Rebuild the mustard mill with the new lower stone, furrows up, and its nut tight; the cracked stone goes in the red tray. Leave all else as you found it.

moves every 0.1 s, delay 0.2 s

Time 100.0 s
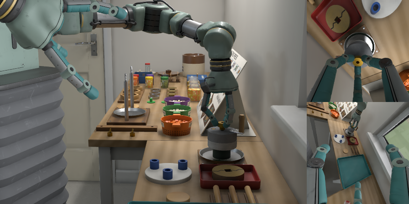C513 R472523429561552560573492432142t500418647i571541647m429541647e395545374 L548586546505600497403505523021t500518646i515491647m484490646e498513599

hold
L498498500499498497500t500491496i487509493m513507494
L498497501497493495500t500496499i494504498m505503498
L498497501495475496500t500501500i501500500m499500500
L498497500494454499500t500502500i501499500m498499500
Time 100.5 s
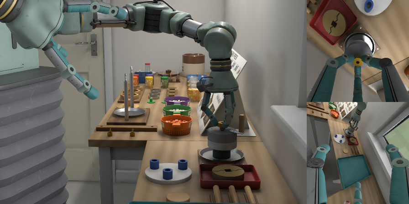C513 R472523429561552560573492432142t500418647i571541647m429541647e395545374 L548586546506600496404506526021t500518646i515491647m483490646e497513601

L498498500493437502500t500503499i502498499m497499499
L499498500493428504500t500504499i502498499m497498499
L499499500493425505500t500503500m497499500
L499499500492424505500t500501500m498499500
L499499500493424504500t500501501i503498500
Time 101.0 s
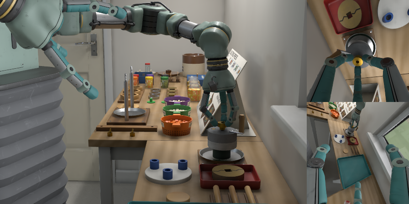C513 R472522429561552560573492432142t500418647i571541647m429541647e395545374 L548586546510599494405507471028t500522645i518489647m481488646e496515603

L499498500493425504500t500501501i502499500
L498498500493425505500
L498498500492425505500t500501500
L498499500492424505500
L499499500493424504500
